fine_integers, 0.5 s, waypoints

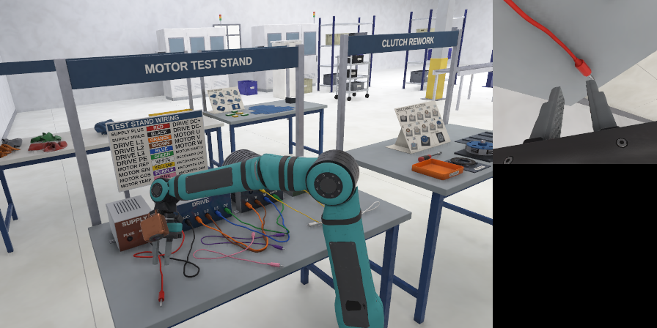R 502 445 96, -37 31 -87, -63 -78 -1, 27. Base. Camera -438 643 735, 82 -46 -33, -51 -86 -5
50211,44541,9619,-27150,9593,7034,2742,0,0,0

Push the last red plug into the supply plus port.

47203,46223,7792,-29146,5014,7815,2742,6,-3,0
